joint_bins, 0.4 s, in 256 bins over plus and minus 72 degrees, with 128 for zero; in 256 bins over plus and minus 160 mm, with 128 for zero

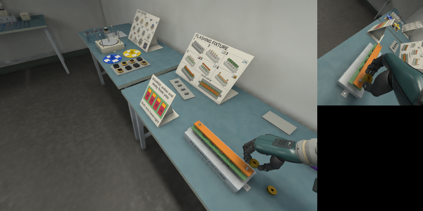R joints 103 72 -111 122 103 -46 -24, 432 -160 145, 0 -1 -100, 40 92 -1, 21, tips 15 27 125, 23 63 125, 6 64 125, -10 43 56, -22 41 51. Torso joints 677. Base. Camera 125 31 600, 63 31 -71, 44 -90 0

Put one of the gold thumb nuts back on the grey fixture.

116 111 142 103 163 90 50 17 128 131 127 128 127 128 128 127 128 128 128 128 128 128 128 127 128 128 128
